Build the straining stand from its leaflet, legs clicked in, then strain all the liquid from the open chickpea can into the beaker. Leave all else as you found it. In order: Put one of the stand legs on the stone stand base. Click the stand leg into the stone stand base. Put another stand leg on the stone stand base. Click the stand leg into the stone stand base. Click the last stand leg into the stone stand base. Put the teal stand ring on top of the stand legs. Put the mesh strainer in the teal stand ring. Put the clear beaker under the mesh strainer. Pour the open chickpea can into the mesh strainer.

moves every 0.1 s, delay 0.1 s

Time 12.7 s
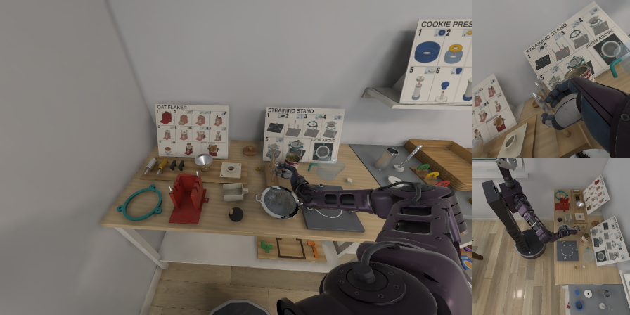C542 R546630372420526553555499583017t513526603i520556604m505556604r492534555l482533549e597574291 E477542

R499500500t499500501i500498501m500497501r500500501l501500501
Rt500502501i500497501m500497501
Rt500501501i500496500m500497501
Rt500503500i500495500m500495500
R499499499t500504500i500494500m500495500
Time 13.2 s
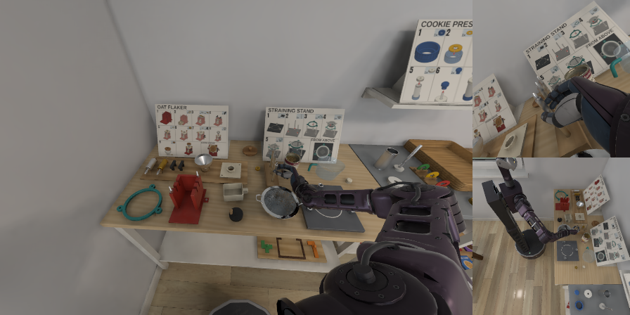C542 R546630372420526553555499583012t513528604i520553606m505553605r492534555l482533550e597574291 E477542

Rt500504500i500495500m500495500
Rt500501499i500499499m500499499
Rt501508497i499497498m500497498r500500499l500500499
Rt501514495i499495498m500495497r500500497l500500498
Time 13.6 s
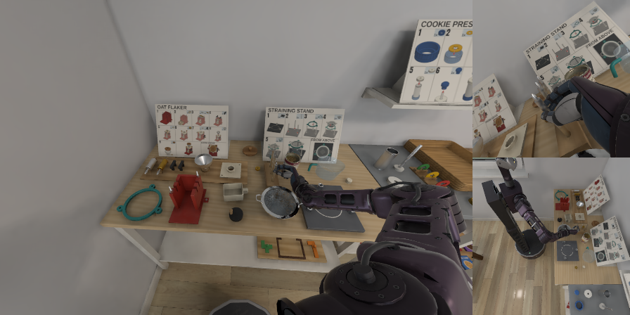C542 R546630372420526553555499583008t513528605i520549606m505549606r492534556l482533550e597574291 E477542

Rt502516494i499493498m500493497
Rl500500498
Rm499493497r500500498l501500498
Rt501514495i498492497r500500498
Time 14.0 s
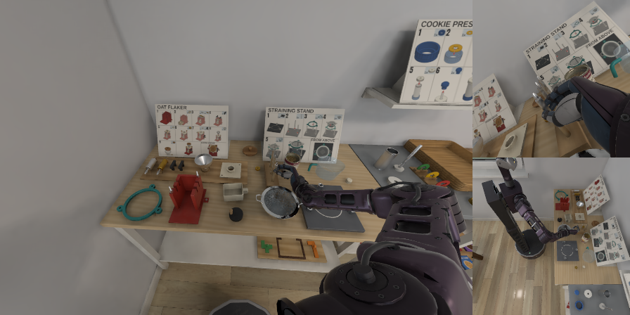C542 R546630372420526553555499583006t513530604i520549605m506549605r492534553l482533548e597574291 E477542

Rr500500498l500500498
hold
R499494499t502514495r500500498l500500498
R499484499
R499471499
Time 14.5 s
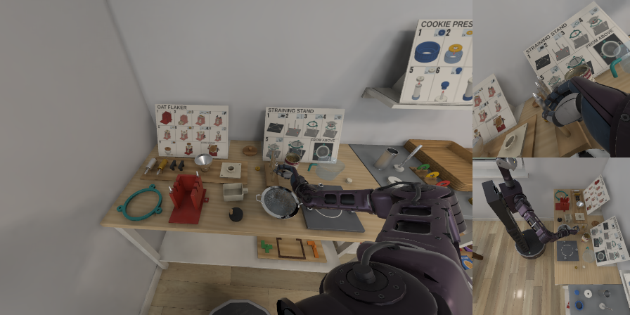C542 R546629372420526553555499583006t512530604i520549605m505549605r492533550l482533545e597574291 E477542

R499462499r500501498l500501499
R510461498500501500500
R528468496500504500500
R546478494500506500500
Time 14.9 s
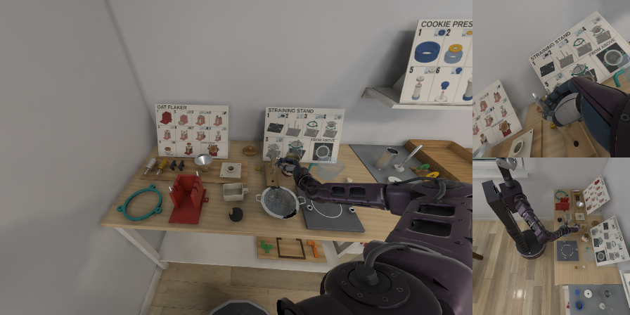C542 R547617372420526554556499583006t512530604i520549605m505548605r492534548l482534544e601567288 E477542

R556488492499507500500
R560495491499508499500
R561498491500509499500
R561499492500509499500
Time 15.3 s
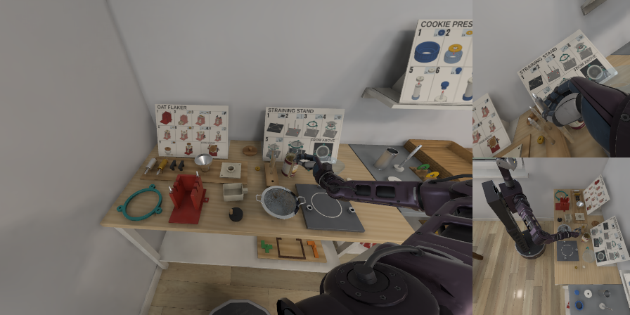C542 R567612369425527560563500578006t512530604i520549605m505548605r492534548l482534544e605557281 E477542

R561499492500508500500
R559501492499508499500
R556504492499508499500
R543511494500507499500
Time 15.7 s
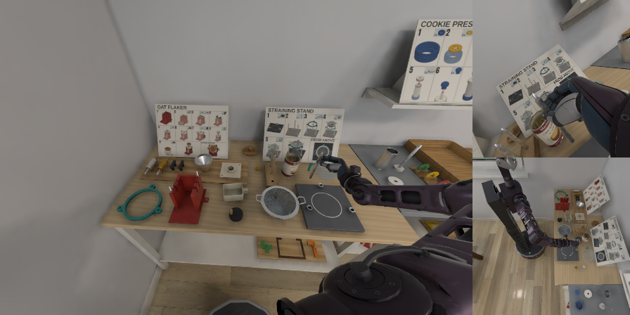C542 R590612366432528568571500571006t512530604i520549605m505548605r492534548l482534544e607552277 E477542

R525520497500504500500
R508520499r500501499l500501499
R500512500
R498503500
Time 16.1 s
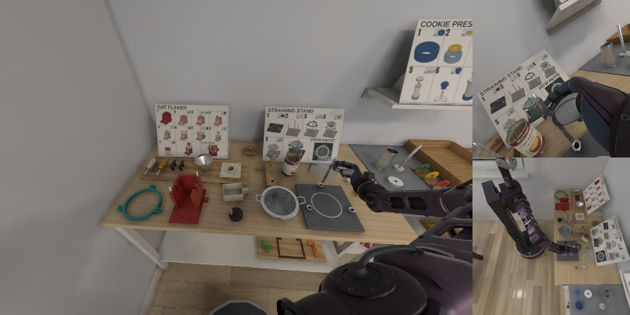C542 R602618365436528571574500567006t512530604i520549605m505548605r492535548l482534543e606555278 E477542

hold
hold
hold
R499504500
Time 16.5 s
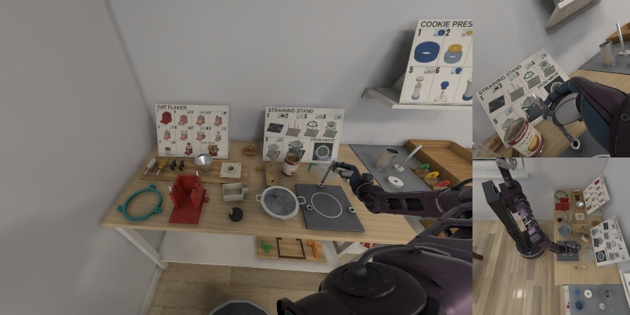C542 R602619365436528572575500566006t512530604i520549605m505548605r492535547l482535543e606556279 E477542

R500507499
R500509499
R500508499
R499508500500500501500
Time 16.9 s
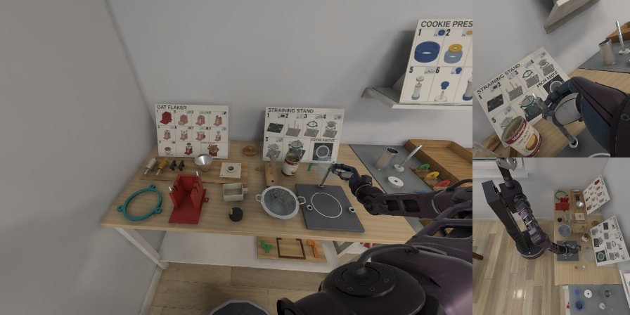C542 R603621365436528572575500567006t512530604i520549605m505548605r492535547l482535543e606557279 E477542

R499507500
R499504500
hold
hold
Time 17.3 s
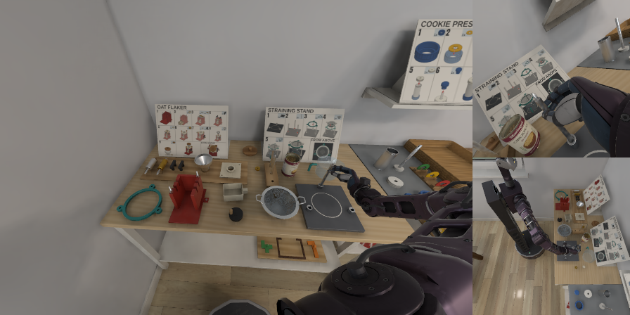C542 R603624365436528572575500567006t512530604i520549605m505548605r492535547l482535543e605560281 E477542

hold
R499505499
R499510500t501510497i499494498m500496498r500501500
R499510500t500503499i500498499m500498499
Rt500499500i500501500m500501500r500499500
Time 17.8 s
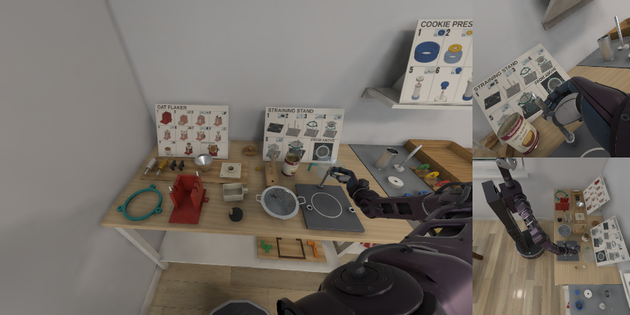C542 R603626365436528572575500567006t512530604i520549605m505548605r492536547l482535543e605561281 E477542

Rt500497500i500503500m500503500r500499500
Rt500496500i500505500m500505500
hold
Rm500503500r500500502l500499502
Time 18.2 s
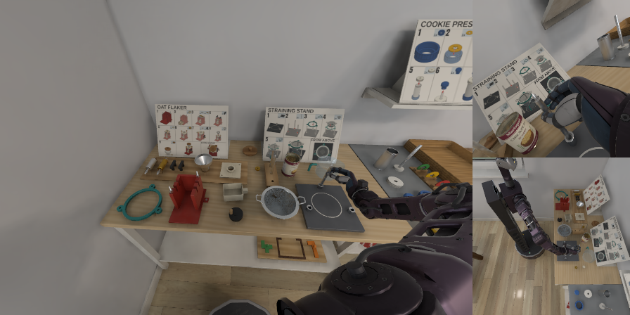C542 R603627365436528572575500567014t512526604i520553605m505552605r492535547l482535543e604562282 E477542

Rt500498500m500502500r500499505l500499503
Rl500498505
R498500500l500500503
Rt500504500i500495500m500496500r499500504l501499504
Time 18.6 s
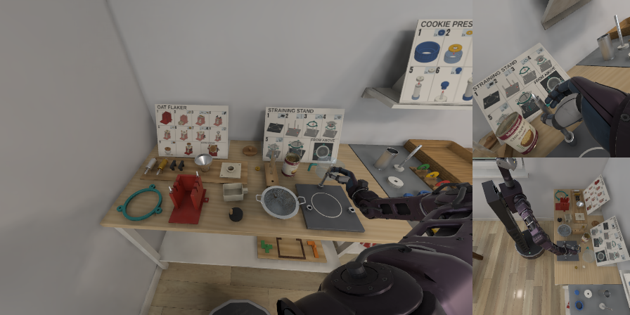C542 R603627365436528572575500567018t512524604i520555605m505555605r492534552l482533547e604562282 E477542

R497500501
R498499500i500495500m500495500
Rt500504500i500495500m500495500r500500501
Ri500495500m500495500
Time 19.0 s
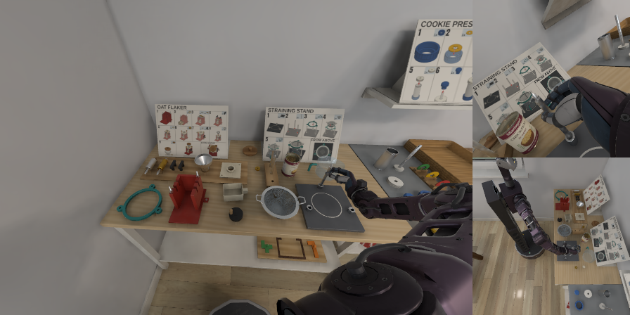C542 R602627365436528572575500567010t512528604i520550606m505550605r491534555l482533550e604562282 E477542

R499499500t500499500i500499500m500495500
Rt501505499i499497499m500499499
Rt502512496i499495498m500497498r500500498l500500498
Rt502518494i499493497m500496497
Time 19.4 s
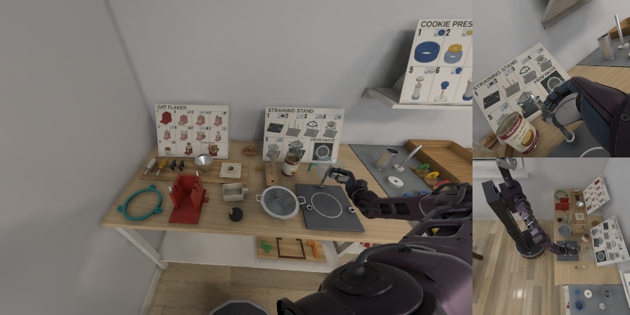C542 R602627365436528572575500567008t512527605i520548606m505548606r492534555l482533550e604562282 E477542

Rt502515495m500494497r500500497l501500498
Rt502515495i498491497m499493497l501500498
Rr500500498
Rr500500498l500500498
hold
R499502499t503523490i498488495m500490495r500500498l500500498
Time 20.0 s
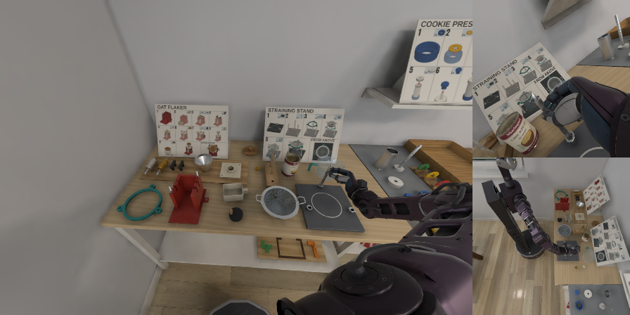C542 R602627365436528572575500567006t512529604i520548606m505548605r492533551l482533546e604562282 E477542

R499506499t504530485i497484493m500486493r500501498
R499509499t504531484i497483492m499486492l500501498
R499512500r500501498
R498512500
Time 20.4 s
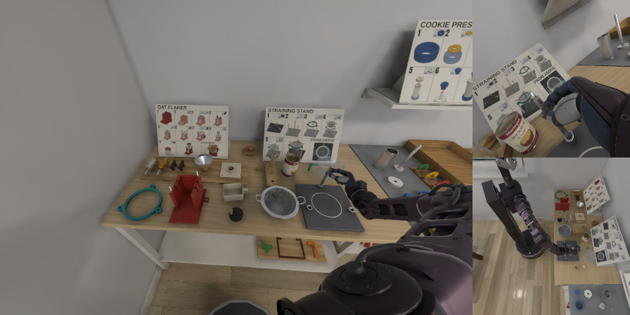C542 R603628366436527572575500566004t515530604i517547605m508547605r492534549l482533544e604564283 E477542

Rt501531484r500501499l500501499
hold
hold
hold
R497505500t501531484r499501499
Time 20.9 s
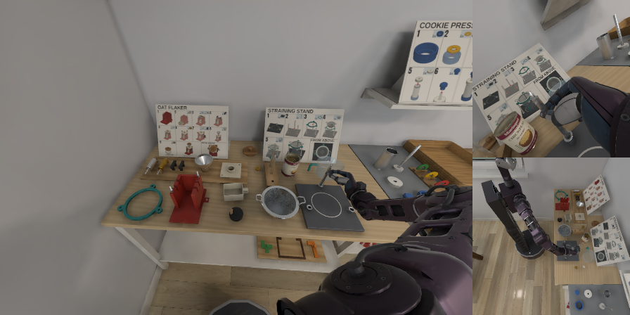C542 R603629366436526572575499566004t516529604i515546605m507546604r492535548l482535543e604565284 E477542

R497501501
R497497501
R497495500
R497495500
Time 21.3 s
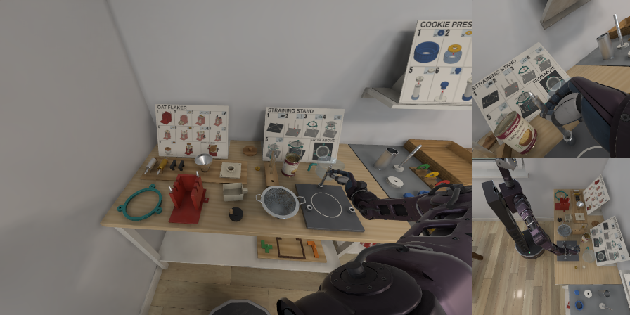C542 R603628365436528572575500566004t516529604i515546605m507546604r491536547l482535543e604564283 E477542

hold
R497496500
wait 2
Rt501517494i502491497m498493497
Rt501500500i501500500m500499500
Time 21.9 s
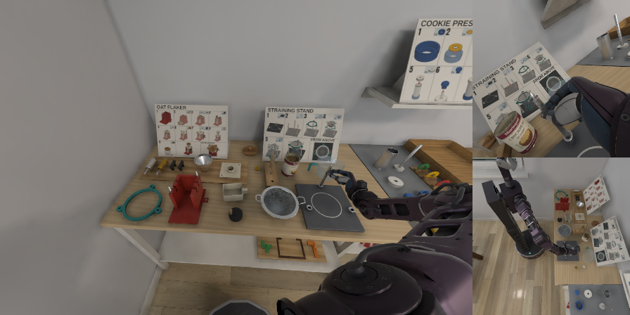C542 R602628365436528572575501566004t514529604i515546605m507546604r491536547l482535543e604562282 E477542

Rt500498500i499502500m501502500
Rt500496500i498503500m501504500
Rt500491500i499510500m501511500r500500501l500500501
Rt499489500i501511500m500512500r501497503l501498502
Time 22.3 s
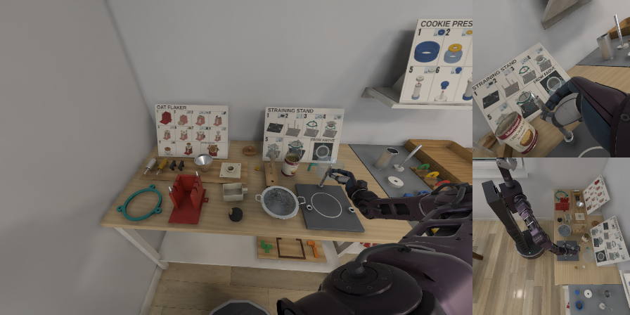C542 R602627365436528572575500566009t514527605i515549605m506549605r491536547l482535543e604562282 E477542

Rt499493500r500498505l501498504
Ri503505500m499504500r500499503l500499503
Rr500500502l500500502
Rr500500502l500501503
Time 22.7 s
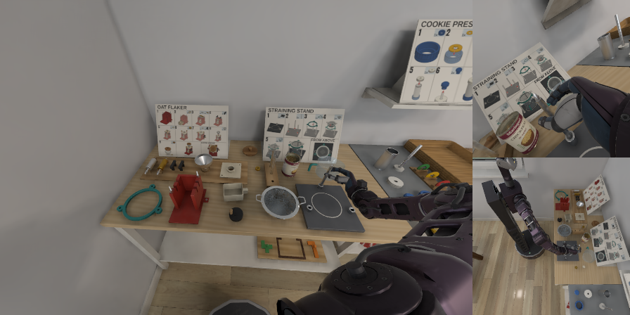C542 R602627365436528572575500567029t513518605i517559605m506561605r491534551l482533546e604562282 E477542

R503497495i502501500
R510494487r500500502
R512492474i501501500m500501500r500500502l500500501
R505493460500501500500
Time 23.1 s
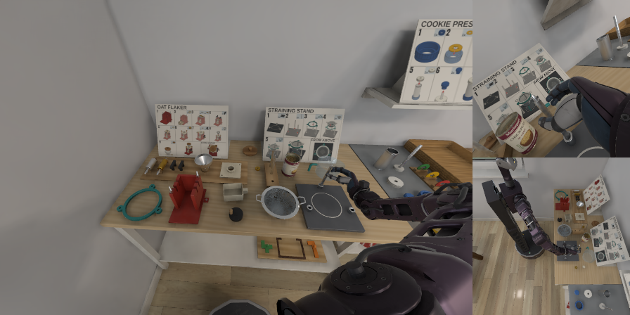C542 R604626363436528572575500566030t513517605i520561605m505561605r492534553l482534549e605561281 E477542

R487495459500502500500r500500502
R463497473501503500500
R445499492501502500500
R438500506501502500500
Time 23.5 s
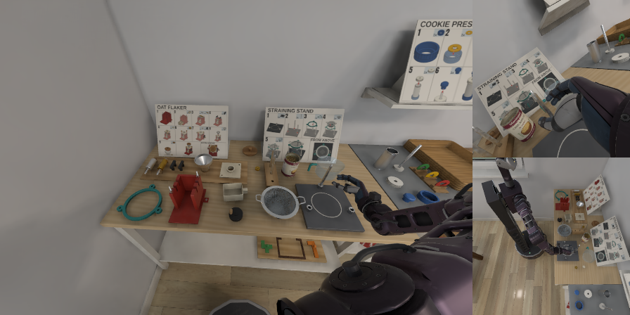C542 R601624351438528573576500565031t513517605i520561605m506562605r492534555l482534549e606554278 E477542

R438500514501502500500
R439500520501502500500
R442500527500502501500
R446500533500502501500
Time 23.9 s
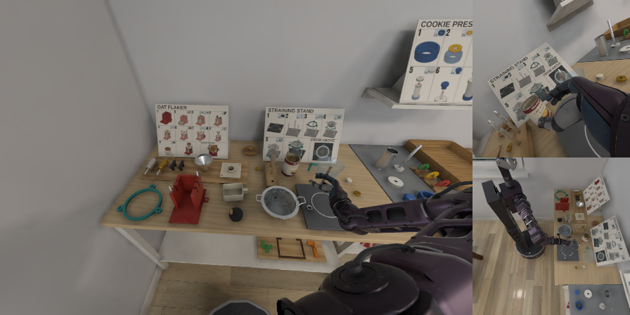C542 R578624355441527576579499562031t513517605i520561606m506562605r492534556l482534549e605558280 E477542

R450501538e482528526
R454503540501501500500e478528528
R462505538
R472508530500501500500
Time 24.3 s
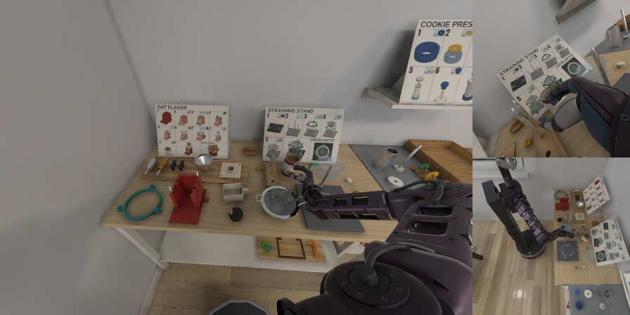C542 R559625368442526577580500560031t513517605i520561605m506562605r492534556l482534549e599569289 E477542

R483506520
R491503509
hold
hold
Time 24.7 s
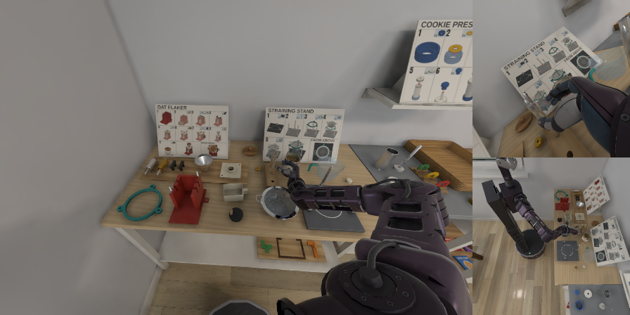C542 R552628377442526578580500560031t513517605i520561605m506562605r492534556l482534549e594575294 E477542

R500499499
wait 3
R493501507500500499500
R488503514t500505500i500495500m500495500l501499501
R485505517
